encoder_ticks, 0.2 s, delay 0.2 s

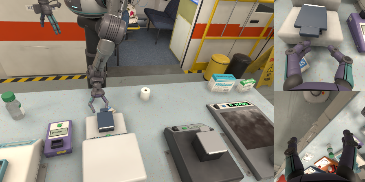R joints 141 -6 50 100 -33 -54 -24, 273 30 270, 0 0 -100, -1 100 0, 83, tips 0 -50 96, 8 49 97, -8 49 97. L joints 83 36 23 97 17 77 74, 343 353 41, 59 63 -50, 73 -68 1, 31, tips 0 22 96, 8 -21 97, -8 -21 97. Torso joints 501. Camera 683 701 580, -66 -36 -66, -54 83 9
3652,1979,2621,3186,1678,1438,1770,83,0,-50,96,8,49,97,-8,49,97,2995,2458,2313,3157,2242,2927,2888,31,0,22,96,8,-21,97,-8,-21,97,501

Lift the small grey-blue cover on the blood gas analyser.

3652,1978,2621,3185,1678,1437,1770,83,0,-50,96,8,49,97,-8,49,97,3030,2477,2302,3165,2241,2906,2869,32,0,22,96,8,-21,97,-8,-21,97,501
